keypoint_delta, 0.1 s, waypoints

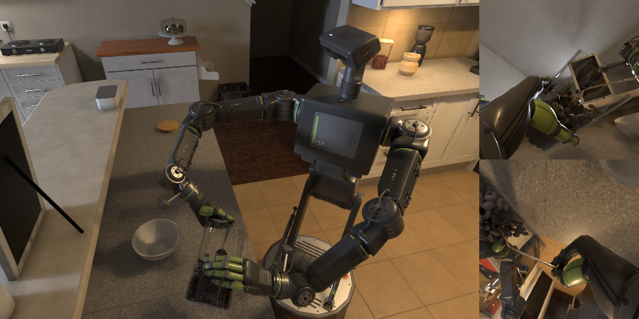R -27 671 589, 96 5 -28, -8 99 -7, 0, tips 16 37 124, 24 49 125, 6 48 123, -10 43 56, -22 41 51. L -56 668 422, -96 24 11, 26 95 19, 96, tips 19 14 122, 19 -111 120, 4 -109 124, -13 -109 119, -28 -103 103. Camera 1727, 0 60 80, 100 0 0

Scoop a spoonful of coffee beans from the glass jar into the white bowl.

R500499500499501499499501500t503528487i494484492m499488492r500500500l501498501 L501498501499496499500505500t498446501i501523506m501515502r500501500l500501500
